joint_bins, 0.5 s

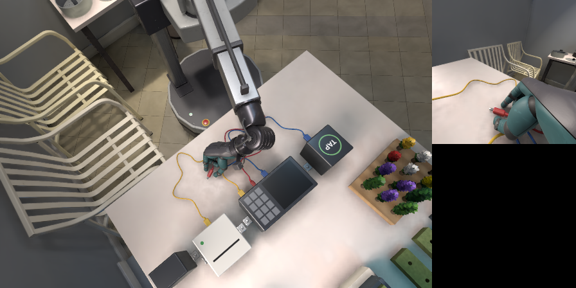R joints 12 86 155 -47 -95 148, 635 -296 14, 28 -47 -84, -86 -51 -1, 7, tips 16 29 122, 15 67 123, 6 36 87, -8 31 78, -18 32 70. Torso joints 570. Base. Camera 879 -308 906, -34 8 -94, 49 86 -10

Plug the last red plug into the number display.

128 128 128 128 128 128 4 128 131 128 129 124 127 128 128 128 128 128 128 128 128 128 128 128 128 128
